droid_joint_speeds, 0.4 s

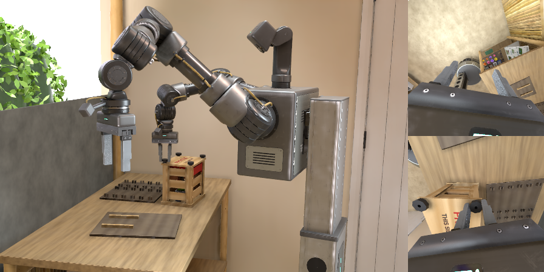R joints 106 21 -119 73 -71 21 31, 624 -246 206, 0 1 -100, 93 36 0, 26. L joints 134 12 86 112 65 37 19, 280 610 383, -1 0 -100, 89 -46 -1, 80. Torso joints 776. Base. Camera -362 1524 618, 41 -90 -15, -91 -41 2

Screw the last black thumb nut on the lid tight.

[-0.03, 0.01, 0.06, 0.00, -0.04, -0.04, 0.68, 1.00, 0.00, 0.00, 0.00, 0.00, 0.00, -0.01, -0.01, 0.27, 0.003, 0.000, 0.000, 0.000]
